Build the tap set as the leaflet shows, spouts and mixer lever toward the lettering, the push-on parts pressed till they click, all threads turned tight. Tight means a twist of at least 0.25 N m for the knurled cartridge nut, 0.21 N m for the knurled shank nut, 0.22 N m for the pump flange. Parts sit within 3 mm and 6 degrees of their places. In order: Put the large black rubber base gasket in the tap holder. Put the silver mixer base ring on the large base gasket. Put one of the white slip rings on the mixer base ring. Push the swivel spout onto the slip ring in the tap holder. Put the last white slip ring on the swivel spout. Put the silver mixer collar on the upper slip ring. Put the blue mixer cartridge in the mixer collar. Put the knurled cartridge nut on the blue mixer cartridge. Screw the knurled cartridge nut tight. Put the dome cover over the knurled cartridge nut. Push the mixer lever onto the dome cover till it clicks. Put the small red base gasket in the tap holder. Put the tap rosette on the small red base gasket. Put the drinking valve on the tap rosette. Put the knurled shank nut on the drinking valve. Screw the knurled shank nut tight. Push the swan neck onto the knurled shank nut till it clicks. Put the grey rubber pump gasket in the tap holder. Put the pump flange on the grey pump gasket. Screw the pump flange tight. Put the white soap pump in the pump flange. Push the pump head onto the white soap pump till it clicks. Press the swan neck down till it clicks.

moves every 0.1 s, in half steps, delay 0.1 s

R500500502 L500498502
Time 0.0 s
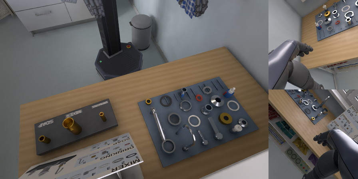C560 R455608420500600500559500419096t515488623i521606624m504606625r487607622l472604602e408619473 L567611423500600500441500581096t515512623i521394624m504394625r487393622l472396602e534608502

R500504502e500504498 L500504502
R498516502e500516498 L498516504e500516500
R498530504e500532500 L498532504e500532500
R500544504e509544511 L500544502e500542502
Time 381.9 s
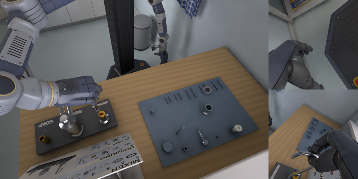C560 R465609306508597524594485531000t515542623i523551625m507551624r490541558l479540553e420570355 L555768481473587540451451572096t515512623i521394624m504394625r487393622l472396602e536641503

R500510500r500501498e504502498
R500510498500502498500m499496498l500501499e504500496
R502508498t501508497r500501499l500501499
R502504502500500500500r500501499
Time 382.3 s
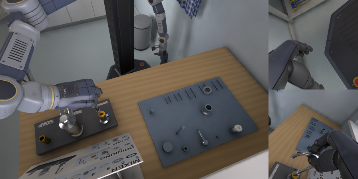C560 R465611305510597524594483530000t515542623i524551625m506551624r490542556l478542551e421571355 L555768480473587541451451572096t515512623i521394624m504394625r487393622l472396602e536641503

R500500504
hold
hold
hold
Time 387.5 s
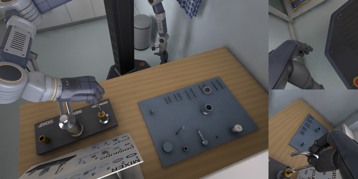C560 R467614306517598505593483534000t515541623i524550625m506551625r490542559l479541553e411574362 L555768481473587541451451572096t515512623i521394624m504394625r487393622l472396602e536641503

hold
R500498502
R498500500
R498502500
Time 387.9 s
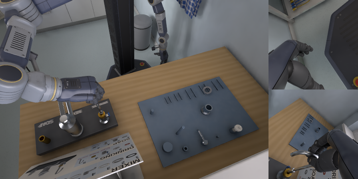C560 R467614305517598505593483534000t515541623i524550625m506551625r490542559l479541553e412574362 L555768481473587541451451572096t515512623i521394624m504394625r487393622l472396602e536641503

R500504502
R500504504
R500504504
R500500502500500500500
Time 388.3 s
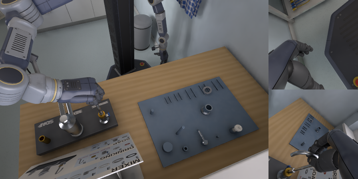C560 R467615305517598505592482534000t515541623i524550625m506551625r490542559l479541553e412575362 L555768480473587541451451572096t515512623i521394624m504394625r487393622l472396602e536641503

R500498502
hold
hold
hold
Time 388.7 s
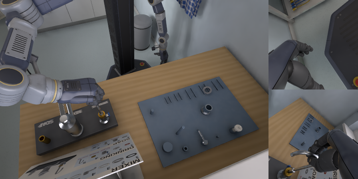C560 R467615305517598505592482534000t515541623i524550625m506551625r490542559l479541553e412575362 L555768480473587541451451572096t515512623i521394624m504394625r487393622l472396602e536641503

hold
hold
hold
hold
hold
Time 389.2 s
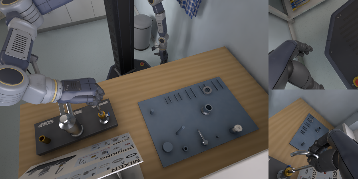C560 R467615305517598505592482534000t515541623i524550625m506551625r490542559l479541553e412575362 L555768480473587541451451572096t515512623i521394624m504394625r487393622l472396602e536641503

hold
hold
hold
hold
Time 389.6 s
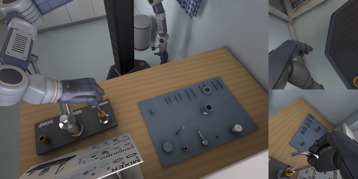C560 R467615305517598505592482534000t515541623i524550625m506551625r490542559l479541553e412575362 L555768480473587541451451572096t515512623i521394624m504394625r487393622l472396602e536641503

hold
hold
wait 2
R497502510498500504500
R496506516497498508500
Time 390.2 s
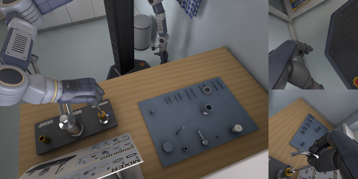C560 R466616306515599505593485534000t515541623i524550625m506551625r490542559l479541553e411575362 L555768480473587541451451572096t515512623i521394624m504394625r487393622l472396602e536641503

R492506519497498510500
R490506521497500510500e483488516
R492506523495498511500
R494506521495498511500t501504499
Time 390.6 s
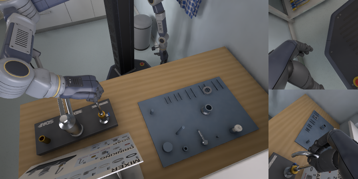C560 R464618310508600502593492535000t515541623i524550625m506551625r490542559l479541553e408573365 L555768481473587541451451572096t515512623i521394624m504394625r487393622l472396602e536640503

R494506521497498512500i499497499m500498499
R494506519497498510500r499501499
R495502513
R499498506498500502500t500505498
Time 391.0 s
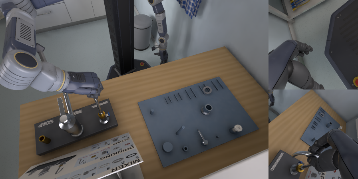C560 R462619313501600500593499537000t515542624i524550625m506550625r490542558l479541553e406572368 L555768481473587541451451572096t515512623i521394624m504394625r487393622l472396602e536641503

R500498504r500500499l500501499
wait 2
Rm500498499r500501499
Rt501506499l500500499
Rt501506498i499496499m500497499
Rr500500499
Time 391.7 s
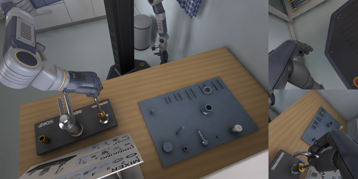C560 R462619313500600500593500537000t515542624i524550625m506550625r490543557l478542551e406572368 L555768480473587541451451572096t515512623i521394624m504394625r487393622l472396602e536641503

Rt501507497
Rt501506498
Rt500502499i499499499m500499499
Rt500499500i500501500m500501500
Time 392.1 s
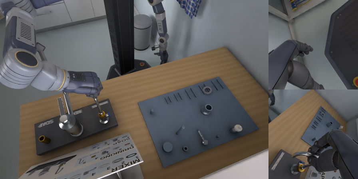C560 R463619313500600500593500537000t515542623i524550625m507550625r490543556l478542551e406572368 L555768480473587541451451572096t515512623i521394624m504394625r487393622l472396602e536641503

Rt500498500i500503500m500503500
Rt500497500i500505500m500505500r500500501l500500501
Rt500489501i500512500m500512501r500500503
Rt500491501r500499503l501498505
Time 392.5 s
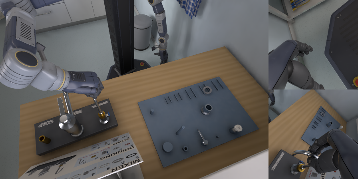C560 R463619313500600500593500537004t515537624i524556625m507556625r490543557l478542552e406572368 L555768480473587541451451572096t515512623i521394624m504394625r487393622l472396602e536641503

Rr500498506l501499503
Rt500497500i500503500m500503500r500499504l501498505
Rr500501504l500499504
Rr500500502l500499504
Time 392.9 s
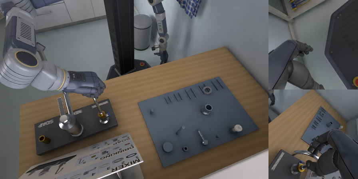C560 R463619313500600500593500537019t515530624i524564625m507564625r490542563l478539558e406572368 L555768480473587541451451572096t515512623i521394624m504394625r487393622l472396602e536641503

Rr500500502
hold
Rr500499501
R500496504r500499501
R500486504
R500476504
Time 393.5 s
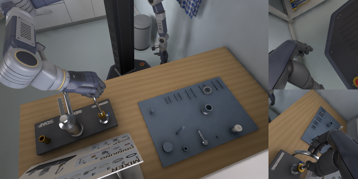C560 R462618313500600500593500537019t515530624i524564625m507564625r490541565l478539559e406572368 L555768480473587541451451572096t515512623i521394624m504394625r487393622l472396602e536641503

R499472506
R499474506e500482500
R498482504
hold
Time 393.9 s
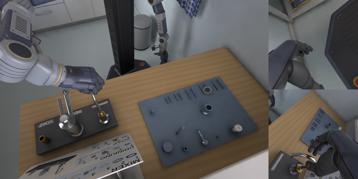C560 R462613313500600500593500537019t515530624i524564625m507564625r490540565l478539559e405569368 L555768481473587541451451572096t515512623i521394624m504394625r487393622l472396602e536641503

hold
hold
Rt500504500i500496500m500495500
hold
Rt500504500i500495500m500494500
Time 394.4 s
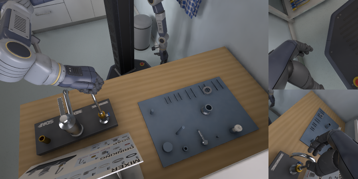C560 R462613313500600500593500537012t515533624i524560625m507560626r490540565l478539559e405569368 L555768481473587541451451572096t515512623i521394624m504394625r487393622l472396602e536641503

Rt500504500i500495500m500494500
Rt500504500i500495500m500494500
Rt500504500i500495500m500494500
Rt500504500i500495500m500497500
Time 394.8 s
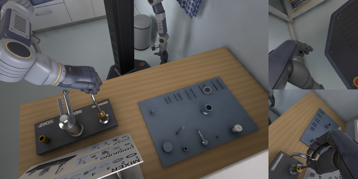C560 R462613313500600500593500537003t516536625i524555626m507553626r490540565l478539559e405569368 L555768481473587541451451572096t515512623i521394624m504394625r487393622l472396602e536641503

Rt500501500i499497500
Rt500508497i499497498m499496497l501500499
Ri499498498r500500499
Rt500510497i499497499m499494498r500500498l501501498
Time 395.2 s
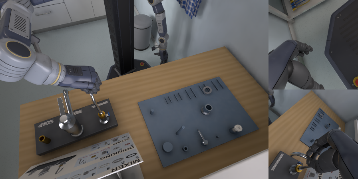C560 R462613313500600500593500537000t515538624i524553625m506553625r490540565l479539559e405569368 L555768481473587540451451572096t515512623i521394624m504394625r487393622l472396602e536641503

Rt501508498
R502502502t501507499
R502510500i500497499m500494497r500500499
R502516498
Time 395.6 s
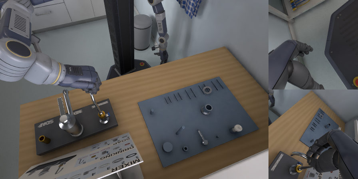C560 R462613314500600500593500537000t515540624i523552625m506552626r490541564l479540557e406569368 L555768481473587540451451572096t515512623i521394624m504394625r487393622l472396602e536641503

R502520496
R500524496
hold
hold
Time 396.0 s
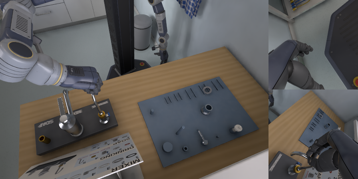C560 R463613313501600499593500537000t514540624i524552625m507553626r490541563l479540557e406569367 L555769481473587540451451572096t515512623i521394624m504394625r487393622l472396602e536641503

R494510503502500502500t501503499i499498500m499497499
R492494505t500501500i500499500m500499500
R492480505t500498500i500501500m500501500
R495468507t500496500i500503499m500502499e498476504
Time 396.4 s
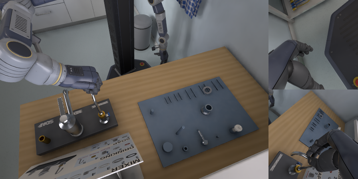C560 R463611313500600500593500537000t514540624i524552625m507554627r490541563l479540557e406569367 L555769480473587541451451572096t515512623i521394624m504394625r487393622l472396602e536641503

R499464506t500495500i500505500m500503499e500476502
R503468506t501493500i500509500m500509499r500500501l500500501
R502482502r500500502
Rl500500502
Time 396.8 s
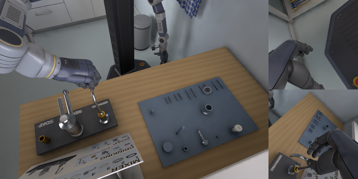C560 R462605314500600500593500536013t514533624i524560625m507561625r490541564l479540558e406565368 L555768481473587540451451572096t515512623i521394624m504394625r487393622l472396602e536640503

R500498502m500501500r500500502
Rl500499501
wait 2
Rt501498501i500503501
Rt500489502i499513503m499492494
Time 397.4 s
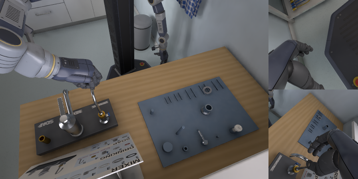C560 R462605313500600500593500537016t514532624i524562625m507563625r490540566l479539559e406565368 L555768481473587540451451572096t515512623i521394624m504394625r487393622l472396602e536640503

Rt500474503i498528503m498482476
Rt500464499i495534499m499481460
Rt501468496i493529495m500492462
Rm501498477
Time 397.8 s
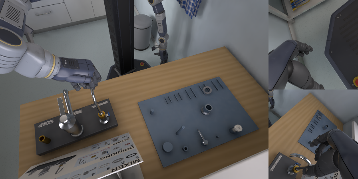C560 R462605313500600500593500537052t515502626i520595627m505542592r490540566l479539559e406565368 L555768480473587541451451572096t515512623i521394624m504394625r487393622l472396602e536640503

Rt500491498i496507498
Rm501500495
hold
Rm500501498
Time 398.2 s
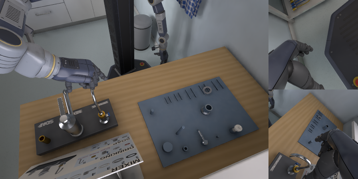C560 R462605313500600500593500536071t515488623i515604624m506543576r490540566l479539559e406565368 L555768480473587541451451572096t515512623i521394624m504394625r487393622l472396602e536640503

Re502512496
Re502532496
Re505544491
Re511552489
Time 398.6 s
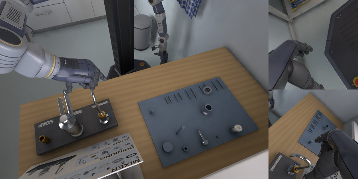C560 R462605313500600500593500536071t515488623i515604624m506543575r490540566l479539559e407571367 L555768480473587540451451572096t515512623i521394624m504394625r487393622l472396602e536641503

Re513554491
Rt500501500i500498500e515548491
R519506514502508500500t500509501i500490501
R543514530504520500500t500513501i500488500
